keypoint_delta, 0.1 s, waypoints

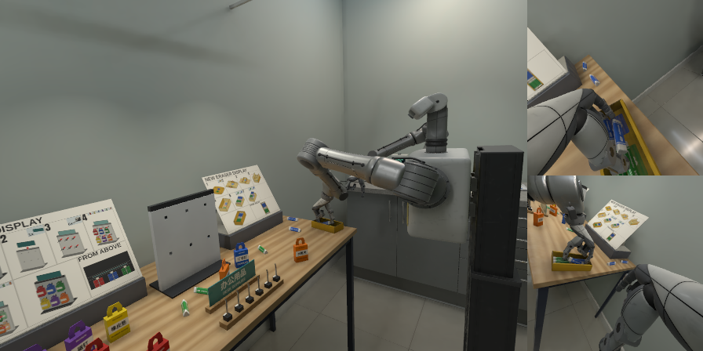R 504 428 1592, -16 98 -14, -99 -15 8, 61, tips 10 -2 134, 16 104 135, 7 47 80, -11 43 71. L 296 520 1417, 20 98 -7, 69 -19 -70, 50, tips 11 -6 134, 17 -96 135, 7 -48 68, -11 -47 60. Base. Camera 553, -1 17 99, 100 7 0

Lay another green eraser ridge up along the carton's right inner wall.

R500500499505500500496499503t500500500i500501500m500500500r500500500 L512491483480515525472494534t500499500i500500500m500500500r500501500 B500500500
